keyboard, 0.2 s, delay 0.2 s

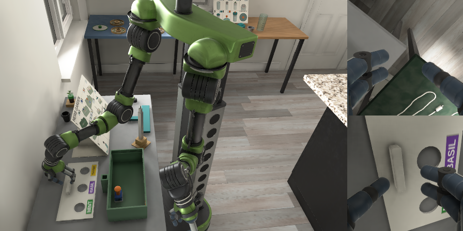R -436 1066 765, 27 96 4, 95 -27 13, 36, tips 0 -27 146, 12 26 146, -12 26 147. L 91 919 483, 0 100 1, 67 0 -74, 38, tips 0 29 145, 12 -27 146, -12 -27 146. Base. Camera 1916, 4 64 77, 100 -6 0

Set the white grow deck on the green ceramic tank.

R> f7 x17 thumb 0 4 0 index 0 -2 0 middle 0 -4 0 L> x1
